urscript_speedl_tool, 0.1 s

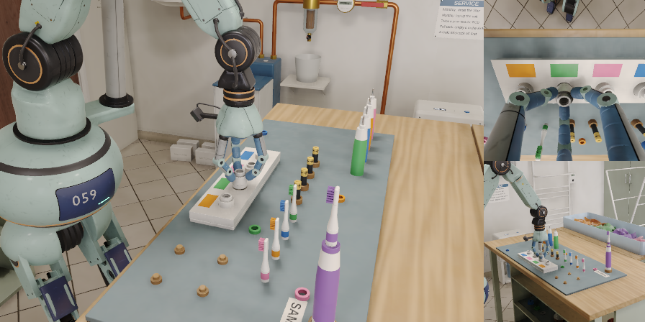R -6 419 820, 0 100 0, 77 0 64, 24, tips 0 -20 146, 17 10 146, -18 11 146. Base. Camera 486, 0 43 90, 100 0 0

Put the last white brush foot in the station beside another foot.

speedl(in_tool([0.000, 0.000, 0.033, 0.00, 0.00, 0.00]), a=5)
rq_move(238)
set_thumb([0.000, 0.000, 0.000])
set_index([0.000, 0.000, 0.000])
set_middle([0.000, 0.000, 0.000])
set_base([0.000, 0.000, 0.00])
